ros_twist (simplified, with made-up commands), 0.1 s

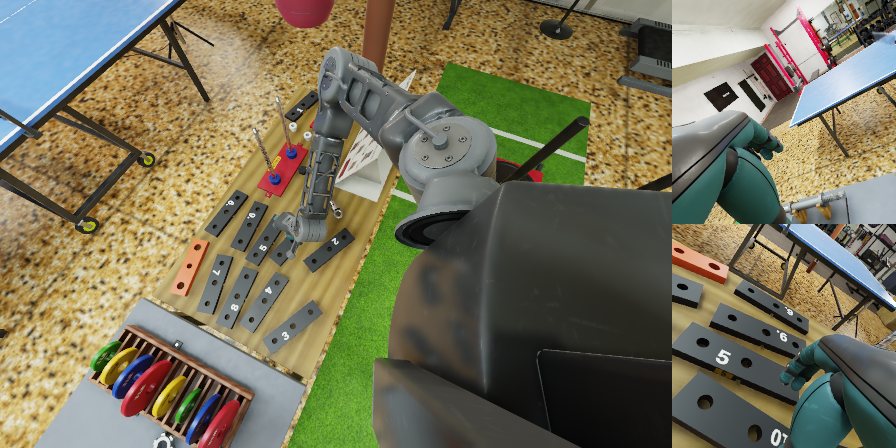R 350 -331 80, 0 0 -100, 83 -56 0, 78, tips 15 0 124, 23 93 125, 6 94 125, -10 41 66. L 499 341 505, 39 -1 -92, -92 0 -39, 96, tips 15 12 123, 21 -106 124, 4 -106 125, -13 -107 122. Base. Head -85 68. Camera 165 -57 889, 3 -37 -93, -100 -9 0

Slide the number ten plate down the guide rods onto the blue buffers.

right_twist: {linear: {x: -0.001, y: 0.001, z: -0.120}, angular: {x: 0.00, y: 0.00, z: 0.00}}
right_gripper: {position: 0.073}
right_thumb: {thumb_x: -0.001, thumb_y: 0.049, thumb_z: 0.000}
right_index: {index_x: 0.000, index_y: -0.032, index_z: 0.000}
right_middle: {middle_x: 0.000, middle_y: -0.022, middle_z: 0.000}
right_ring: {ring_x: 0.000, ring_y: 0.000, ring_z: 0.000}
left_twist: {linear: {x: 0.000, y: 0.000, z: 0.000}, angular: {x: 0.00, y: 0.00, z: 0.00}}
left_gripper: {position: 0.096}
left_thumb: {thumb_x: 0.000, thumb_y: 0.000, thumb_z: 0.000}
left_index: {index_x: 0.000, index_y: 0.000, index_z: 0.000}
left_middle: {middle_x: 0.000, middle_y: 0.000, middle_z: 0.000}
left_ring: {ring_x: 0.000, ring_y: 0.000, ring_z: 0.000}
cmd_vel: {linear: {x: 0.000, y: 0.000}, angular: {z: 0.00}}
head: {pan: 0.00, tilt: 0.00}
